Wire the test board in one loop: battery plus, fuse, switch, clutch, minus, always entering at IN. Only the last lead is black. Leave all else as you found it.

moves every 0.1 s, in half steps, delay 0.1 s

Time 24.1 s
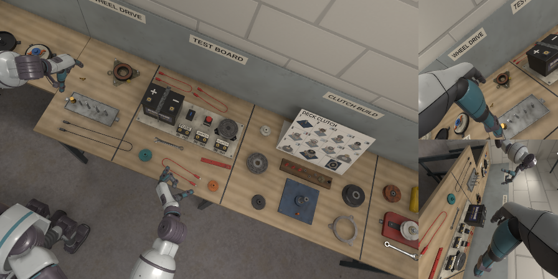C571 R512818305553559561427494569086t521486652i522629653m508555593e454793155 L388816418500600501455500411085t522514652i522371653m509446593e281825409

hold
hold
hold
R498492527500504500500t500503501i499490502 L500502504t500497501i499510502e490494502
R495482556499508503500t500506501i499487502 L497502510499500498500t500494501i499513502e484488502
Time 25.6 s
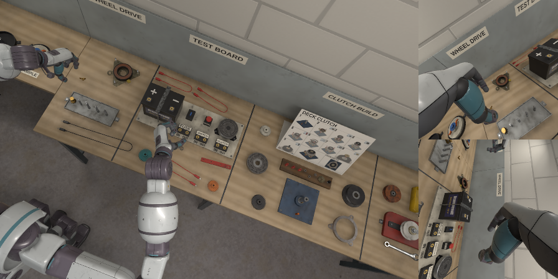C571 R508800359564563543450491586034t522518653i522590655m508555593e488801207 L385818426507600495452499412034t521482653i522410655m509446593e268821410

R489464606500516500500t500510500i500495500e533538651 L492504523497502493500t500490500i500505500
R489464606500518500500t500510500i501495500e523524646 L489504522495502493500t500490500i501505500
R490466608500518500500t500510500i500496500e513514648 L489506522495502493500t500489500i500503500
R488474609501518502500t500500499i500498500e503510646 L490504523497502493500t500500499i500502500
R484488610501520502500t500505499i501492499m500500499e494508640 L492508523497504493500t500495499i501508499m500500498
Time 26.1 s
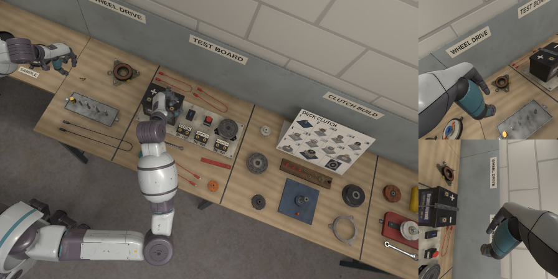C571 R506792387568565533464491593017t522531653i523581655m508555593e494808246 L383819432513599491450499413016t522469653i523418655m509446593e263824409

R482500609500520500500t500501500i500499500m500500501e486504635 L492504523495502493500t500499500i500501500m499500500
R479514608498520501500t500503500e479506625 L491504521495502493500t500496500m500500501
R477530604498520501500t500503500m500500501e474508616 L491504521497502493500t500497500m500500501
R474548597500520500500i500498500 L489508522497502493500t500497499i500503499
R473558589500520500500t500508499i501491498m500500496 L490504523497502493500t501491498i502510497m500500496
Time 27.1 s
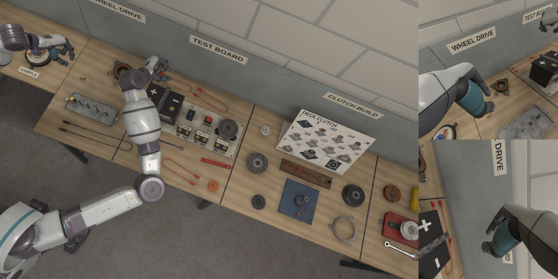C571 R494819433572569507499491600011t522536653i523580655m508555593e479819299 L379822443524595483446498416000t522458651i525429652m509446589e256831406

R473588561499516503500e459526560 L492504518498502494500m500500503
R475588560501516502500 L492504518495502493500
R475588560500516500500 L492504518495502493500m500500501
R475588560498516501500 L494506517498502494500
R474588563498516501500 L493504516498502496500
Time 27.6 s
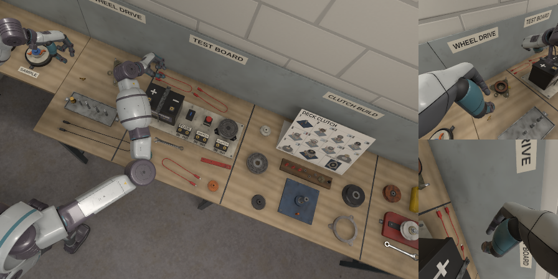C571 R487843449570571495515493599012t522535654i523580655m508555593e466827316 L377823448529593479444498417011t521464653i523420655m509446593e254833405

R474588563500514500500e437522562 L494502513498502496500
R475588560500514500500e432518562 L494502513498502496500
R478588557501516502500e425518565 L496504510498500496500
R477592555501516502500e418518564 L496502510497500497500
R482594542501516502500e422518558 L496502510497502497500
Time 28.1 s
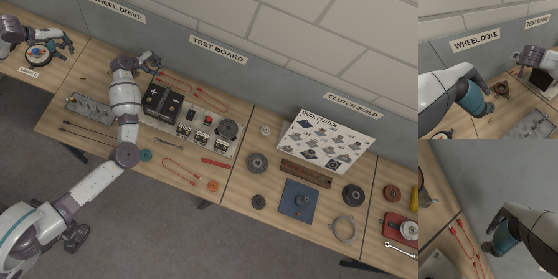C571 R480867465567572484530494595012t522536654i523580655m508555593e446832335 L376824451531592476443498418011t521464653i523420655m509446593e253834404

R492588527500518500500 L497502510498502496500
R498574512500514500500 L498504505
R500552504500510500500 L499500503499500498500
R504526498 L499498503
R502508499 L500500500
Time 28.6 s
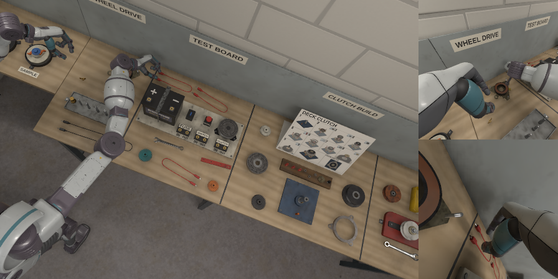C571 R479884468564573476541494591012t522536654i523580655m508555593e433835343 L375824453533591475442498418011t521464653i523420655m509446593e253835404

R502502499
hold
hold
hold
R500502500
R501506497501500502500
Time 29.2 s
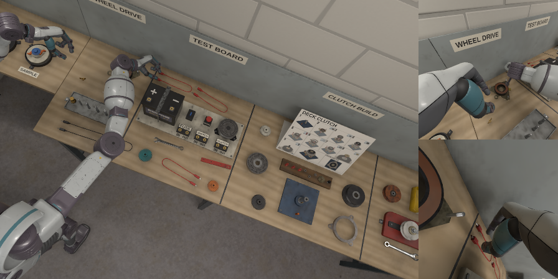C571 R479885468564573476541494591012t522536654i523580655m508555593e433835343 L375824453533591475443498418011t521464653i523420655m509446593e253835404

R501510497
R501512497
R501510497500498500500
R501510497
R501510497
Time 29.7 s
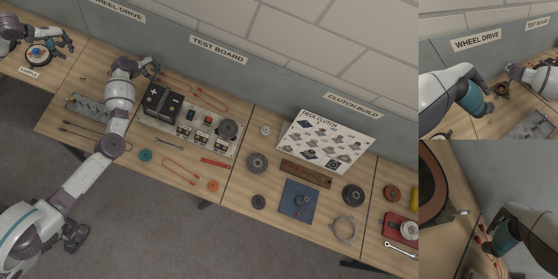C571 R479888468564573477540494592012t522536654i523580655m508555593e434837342 L375824453533591475443498418011t521464653i523420655m509446593e253835404

R501512497
R501512497
R500512500
R500510500
R500510500
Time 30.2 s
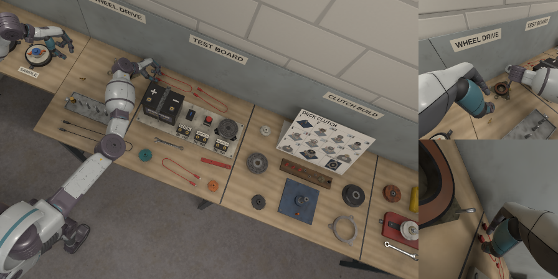C571 R479891467564573477540494592012t522536654i523580655m508555593e433838342 L375824453533591475443498418011t521464653i523420655m509446593e253835404

R500512500
R500512500
R500512500
R500512500
R500500500
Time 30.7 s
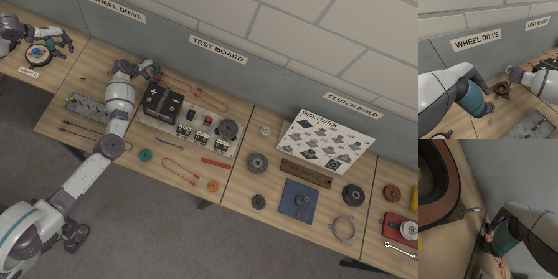C571 R479893467564573477540494592012t520536653i523580655m508555593e432839342 L375824453533591475443499418011t521464653i523420655m509446593e253835404

hold
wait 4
Rt501502500i500499500 Lt501501500i500498500
Rt500506500i500496500 Lt500503500i499497500
Ri500495500
R500500500t500506500i500495500 Li500498500
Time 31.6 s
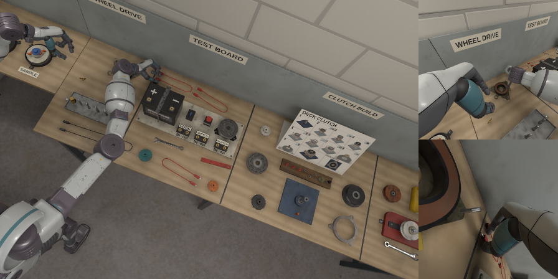C571 R479893467564573477540494592008t521538654i523578655m508555593e432839342 L375824453533591475443498418013t521466653i523418655m509446593e253835404

Rt500506500i500495500 Lt500501500
Rt500505500i500495500
Rt500505500i501495500
Rt500503499i500497499
Rt501509497i501492497m500500497
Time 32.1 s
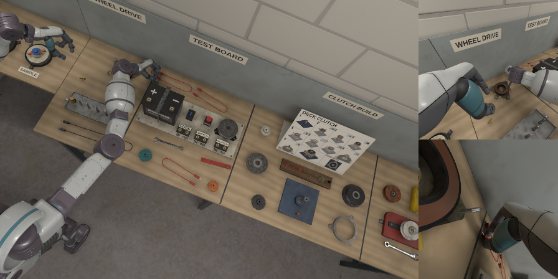C571 R479893467564573477540494592000t521544654i524573656m508555593e432839342 L375824453533591475443498418015t521467653i523417655m509446593e253835404

R500500500t502515494i503486494m500499496
Rt502517494i503484494
R500496500m500500496 L504502500
R500492500m500500496 L509506501499500498500
R500484500500498500500 L513510499
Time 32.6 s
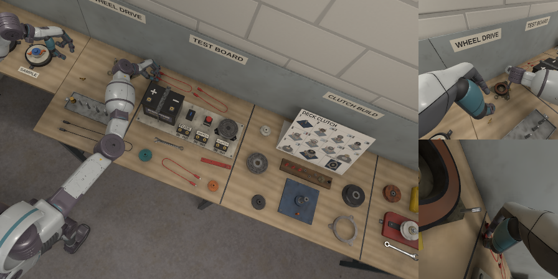C571 R479892467564573477540494592000t521546653i525572654m508554588e433839341 L376824453533591475442499418015t521467653i523417655m509446593e254835404

R500478500m500500496 L515510500499500498500
R500466500500496500500 L519510499498502496500
R497458499500494500500m501500496 L519512499
R499450498500494500500 L522516500497500497500
R497440499500492500500m500500496 L526516500497500497500
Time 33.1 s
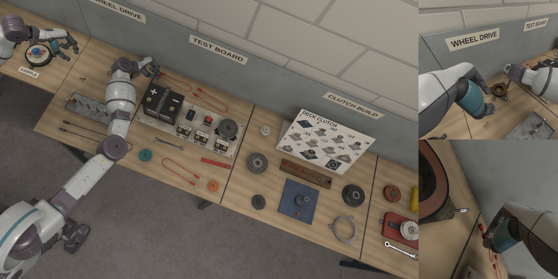C571 R479884467565573479536494593000t521546653i525572654m509554582e438837339 L381827453535590474442499419015t521467653i523417655m509446593e257838404

R498430501498490501500 L526518500498502496500
R497424499498486501500e535470486 L526518500498502496500
R497414499500484500500m500501499 L525520498498502496500
R495406498500484500500 L527520498498500496500
R495400498501482502500 L527520498498500496500
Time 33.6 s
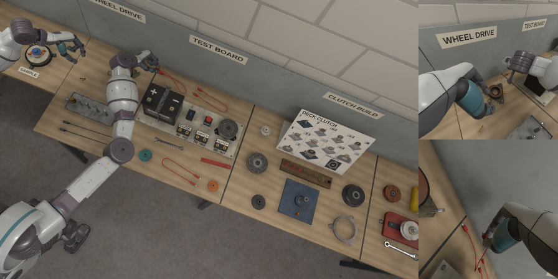C571 R478863468567573487525494597000t521546653i525572654m509555579e447830335 L388833453537588471440499420015t521467653i523417655m509446593e262841403

R496396500499478503500 L526520496498500496500
R497394499498478501500e532454487 L526522496498502496500
R495392498500476500500e532452487 L524524497
R495394498500476500500e528454484 L523524497499500498500
R495394498500476500500e523454488 L524522495498500496500
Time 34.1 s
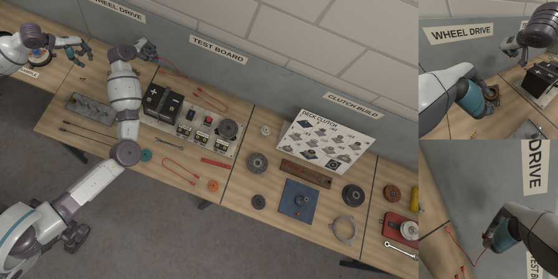C571 R477838468568573500506495600000t521546653i525572654m509555579e454821331 L394838452539587469440499420015t521467653i523417655m509446593e265845403

R492396497501476502500e520454490 L526524494
R491396493501474502500 L524524495497502499500
R487398488500474500500 L524522495499502498500
R482406483498476501500t503516495 L524526495498500496500
R474410478498476501500 L524526495498500496500
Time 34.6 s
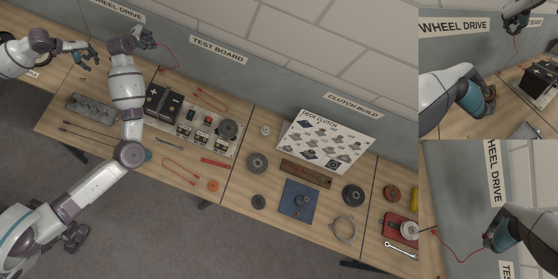C571 R474807466566573518480494598000t521546653i525572654m509555579e460807328 L402845450541585468439499421015t521467653i523417655m509446593e270849401

R468414474500476500500 L522524495
R463426467500478500500 L521524494499502498500
R458434461499478503500e520476479 L523524493
R452442455499478503500e523478476 L523524493499500498500
R447448448500480500500 L521524494499500498500
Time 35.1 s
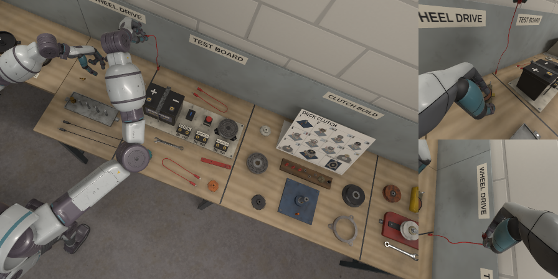C571 R463786459560573532459494591000t522546653i525572654m509555579e465801323 L408851448542584466438500422015t521467653i523417655m509446593e274853400

R438458443498482501500 L521526494498500496500
R433466441498482501500 L522524495
R430474440498482501500 L522526495499502498500
R434480438499484503500 L523524493499502498500
R437488441499486503500 L521524494
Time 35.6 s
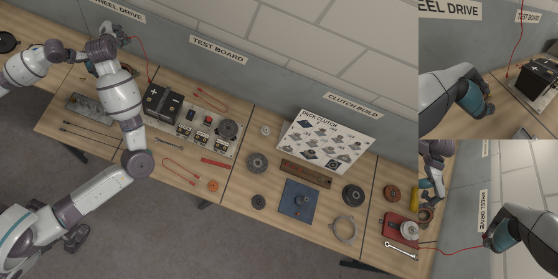C571 R445775444554573542444494582000t522546653i525572654m509555579e470801317 L414858447543583465437500422015t521467653i523417655m509446593e278857398

R441492446498488501500 L519524494497500499500
R448492452498490501500 L517522495e509506496
R453494459498492501500 L517518495499500498500e507506497
R460496465499494503500 L516514496e507506497
R466498470499494503500 L514518497499500498500
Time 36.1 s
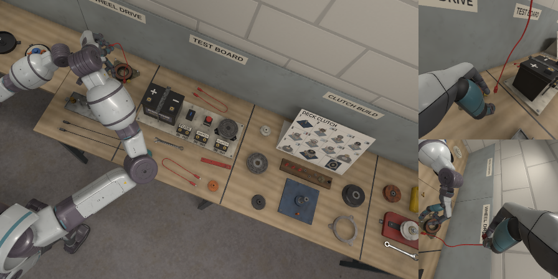C571 R431772431550573548435494576000t522546653i525572654m509555579e472802314 L419864445544582463437500422015t521467653i523417655m509446593e281859397

R475498476498494501500e504494494 L512514497
R480500482 L510512498
R487498488498498501500 L510508498499502498500
R491498493 L507508497
R497498497t504516494i502485495 L504506498
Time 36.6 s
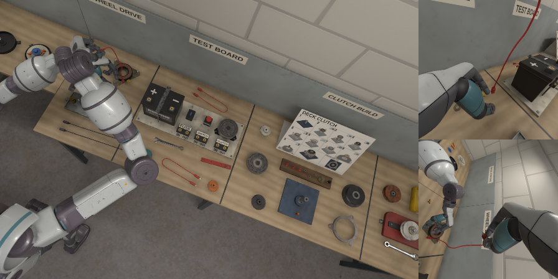C571 R425772425547573549433495574000t522546653i525572654m509555579e473801313 L422867444545581462436500423015t521467653i523417655m509446593e283860396

R499500498
hold
hold
hold
L500500500
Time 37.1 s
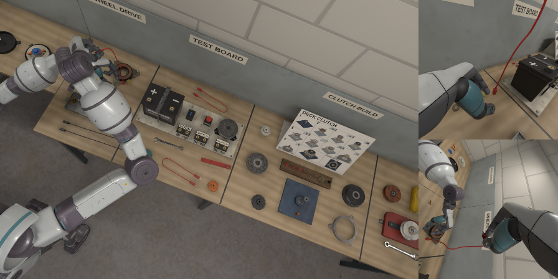C571 R424772425547574549433495574000t523546653i524572655m509555579e473801313 L422867444545581462436500423015t521467653i523417655m509446593e283860396

hold
hold
hold
hold
hold
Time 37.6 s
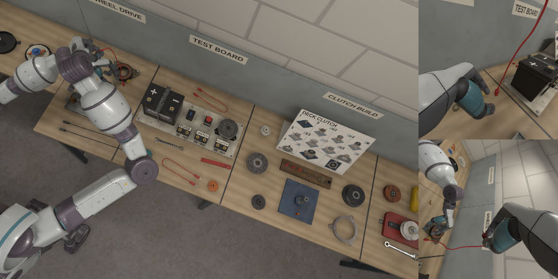C571 R424772425547574549433495574000t523546653i524572655m509555579e473801313 L422867444545581462436500423015t521467653i523417655m509446593e283860396

hold
hold
hold
Rt502515495
hold
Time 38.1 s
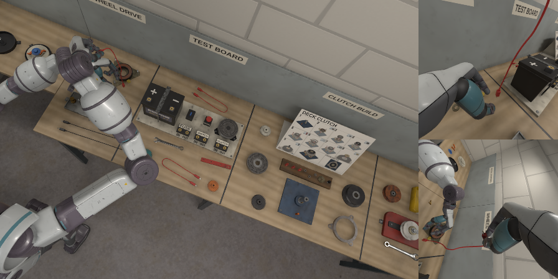C571 R424772425547574549433495574000t523546653i524572655m509555579e473801313 L422867444545581462436500423015t521467653i523417655m509446593e283860396

hold
hold
hold
hold
hold
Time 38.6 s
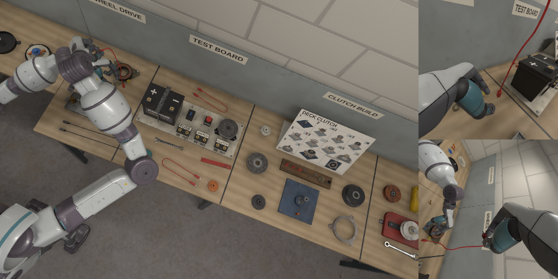C571 R424772425547574549433495574000t523546653i524572655m509555579e473801313 L422867444545581462436500423015t521467653i523417655m509446593e283860396

hold
hold
hold
hold
hold
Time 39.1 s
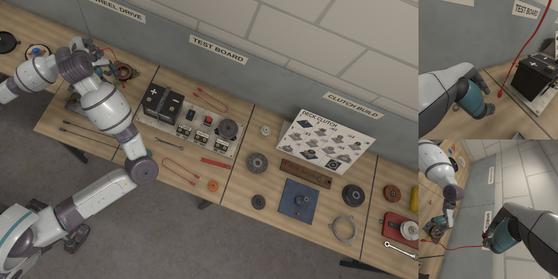C571 R424772425547574549433495574000t523546653i524572655m509555579e473801313 L422867444545581462436500423015t521467653i523417655m509446593e283860396

hold
hold
hold
hold
hold
L519506499
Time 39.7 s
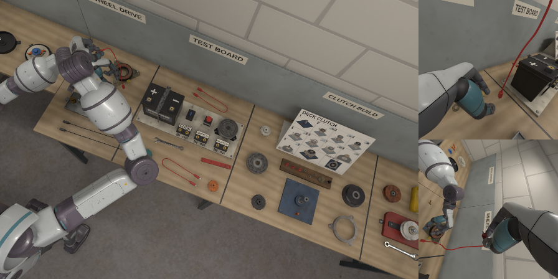C571 R424772425547574549433495574000t523546653i524572655m509555579e473801313 L422867444545581462436500423015t521467653i523417655m509446593e283860396

L539512495
L547514489
L545510488
L535504486
L526500483
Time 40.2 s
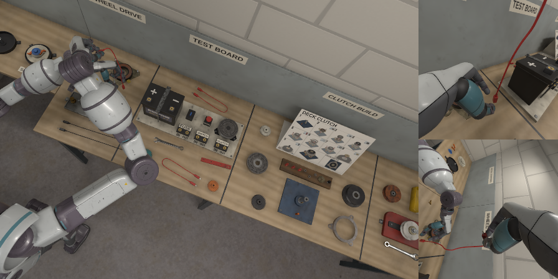C571 R425772425547574548433495574000t523546653i524572655m509555579e473801313 L432870442545581462436499423015t521467653i523417655m509446593e292861395

L513500488
hold
Rt501515495i503483494 L502500499
hold
hold
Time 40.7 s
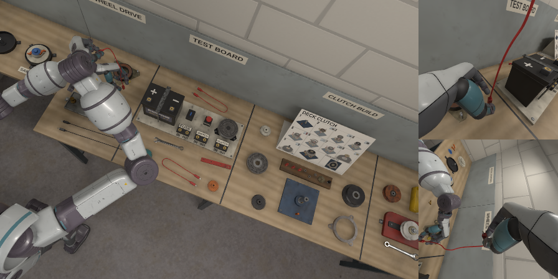C571 R424772425547574549433495574000t522546653i525572655m509555579e473801313 L435870440545581462436500423015t521467653i523417655m509446593e293861395

hold
hold
Lt500497500i500502500
Lt500495500i500504500
hold
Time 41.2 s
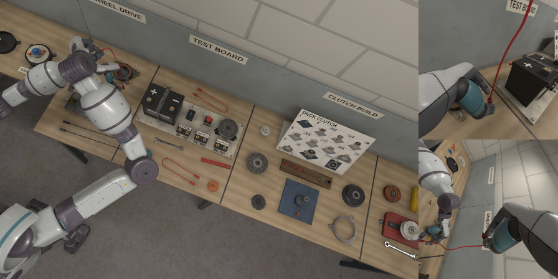C571 R424772425547574549433495574000t522546653i525572655m509555579e473801313 L435870440545581462436500423014t521466653i523418655m509446593e293861395

Lt500496500i500504500
Lt500497500i500504500
Lt500497500i500504500
Lt500496500i500504500
Li501504500
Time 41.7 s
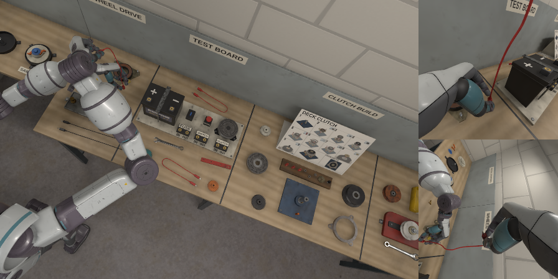C571 R424772425547574549433495574000t522546653i525572655m509555579e473801313 L435870440545581462436500423005t521460653i524424655m509446593e293861395

Lt500496500i501504500
Lt500496500i501504500
Lt500499500i500502500
Lt500496498i500505498m500500499
Lt501490496i501511496m500500496
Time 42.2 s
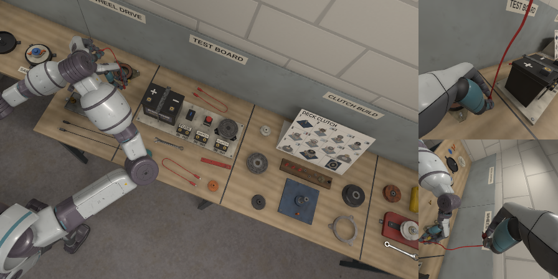C571 R424772425547574549433495574000t522546653i525572655m509555579e473801313 L435870440545581462436500423000t521457653i524427655m509446593e293861395

Lt502484495i503515495
Lm500500496
Lm500500496
Li502514495m500500496
Lm500500496
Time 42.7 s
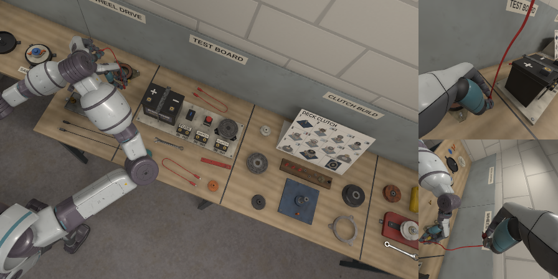C571 R424772425547574549433495574000t522546653i525572655m509555579e473801313 L435870440545581462436500423000t521455653i525429655m509446587e293861395

Lm500500496
R504508494500498500500 L495486498
R516522485500496500500 L487462494m500500496
R527540472500494500500 L478434489
R534554462500492500500 L472414485e476468521
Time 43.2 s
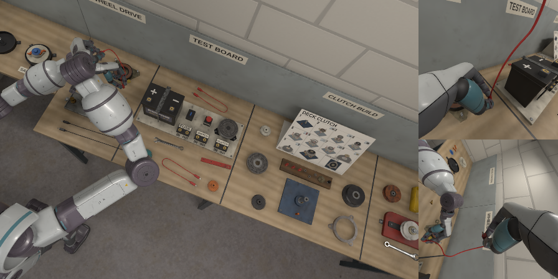C571 R426775423546574549431495572000t522546653i525572655m509555579e476805308 L433865439545581463436500423000t521455653i525429655m509445581e291859396

R541562457500492500500 L467402483m500499498e475460523
R543564457500492500500 L467398483500498500500
R545566456500492500500t503515495 L469398482
R542570455498490501500 L477398479
R538570456498490501500 L484396476
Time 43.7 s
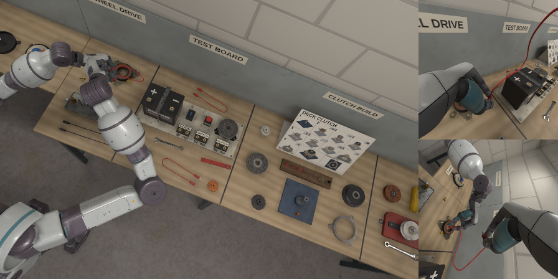C571 R437792412543573553426494567000t522546653i525572655m509555579e484819288 L425838434546581464437501422000t521455653i525429655m509445579e286849402

R533574459498490501500 L491394471
R527578461500492500500 L497398467e517442521
R520580464500492500500 L507398463
R510582466498492501500 L515400462
R501584470498492501500e508528434 L522402459
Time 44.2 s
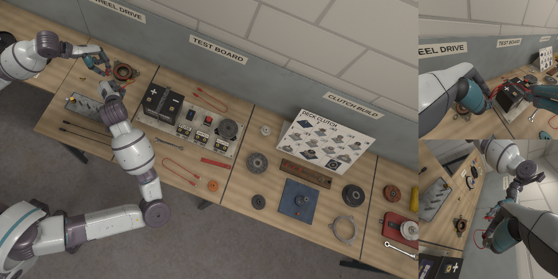C571 R444813401538573557420495560000t522546653i525572655m509555579e488830267 L424810426546581463438501422000t521455653i525429655m509444579e292835407

R494586474498494501500 L528404456
R487586477499494503500 L531406455
R481582480501494502500 L531410455
R482576482500494500500 L530414456t503486496
R483564485 L524424462
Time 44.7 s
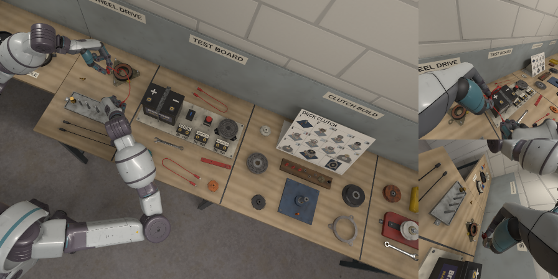C571 R441836394534573559417494556000t522546653i525572655m509555579e488837254 L431785414546581463437500422000t521455653i525429655m509444579e306818408

R489548489500496500500 L519442473500498500500
R493528494 L513466484
R497512499 L506486493500500500500
R498502501 L500498500
hold
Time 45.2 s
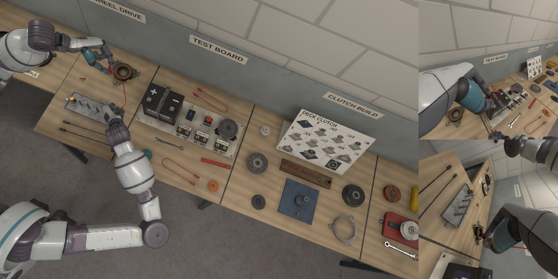C571 R439845392533573559416494554000t522546653i525572655m509555579e487840251 L435774408546581464438500422000t522455653i525429655m509444579e311812408

hold
Rt502508498i501492497
R500498500t500499500i500499500
R500498500i500501500
R499494498
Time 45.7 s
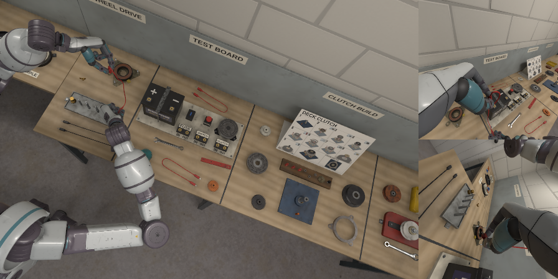C571 R439844393533573559416494554000t522544653i525573655m509555579e487840251 L435774408546581464438500422000t522455653i525429655m509444579e311812408

R491480484t500500499i500501500
R485466469498502501500t500499500i500501500
R493464466497508508500t500495500i499505500m500500501 L499498498
R507472474496514517500t500490501i499509500m500499507
R519484488495520524500i498508500m500500507 Lt504486495
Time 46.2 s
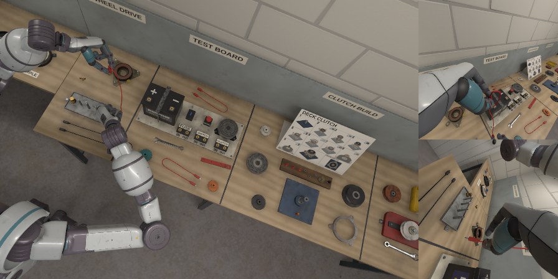C571 R437838387532576557418492557004t522541653i525576655m509555579e489836248 L435774409546581464438500422000t522455653i525429655m509444579e311812408

R524492497494524528500m500500507
R529498501492524529500t499497500
R531500502492524529500m500500503
R530500501494526528500m500500503
R532498500494526528500
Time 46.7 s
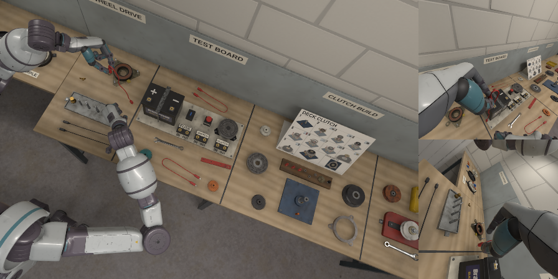C571 R444837385522586546437476574016t521533653i523583655m509555588e488836244 L435774409546581464438500422000t523455653i525429655m509444579e311812408

R530500501493524526500m500500503
R529504501493524526500m500500503
R525506503494524528500
R523506504494524528500m500500502e500500489
R521506504493524526500
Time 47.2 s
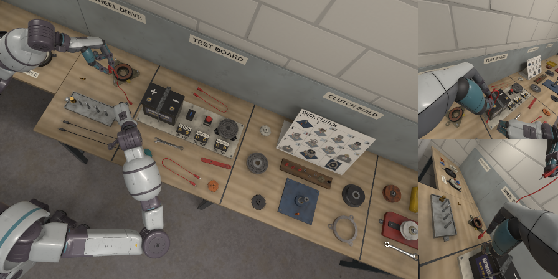C571 R451838385507592537463468587016t521533653i523583655m509555592e488837242 L435774409546581464438500422000t523455653i525429655m509444579e311812408

R521508504493524526500
R517512506493526526500
R515514505493526526500
R511514506493526526500
R509514507495526526500
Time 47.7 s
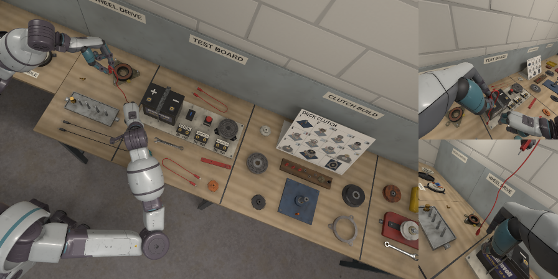C571 R455840386491594532494468594016t521533653i523583655m509555593e487839241 L435774409546581464438500422000t523455653i525429655m509444579e311812408

R507516508495526526500
R507518508493528526500
R506520509493528526500
R501522508493526526500
R499522509495526526500
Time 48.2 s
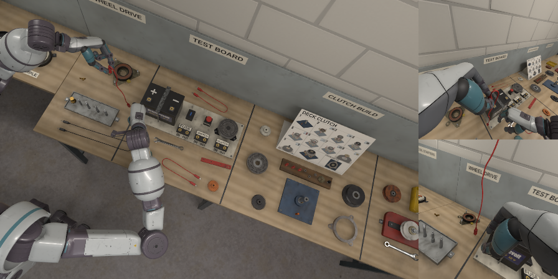C571 R456845388475592531525475594016t521533653i523583655m509555593e486844242 L435774409546581464438500422000t523455653i525429655m509444579e311812408

R500522511495526524500
R501522508493526525500
R501522508493526526500
R499524509495526526500
R499522509495524524500
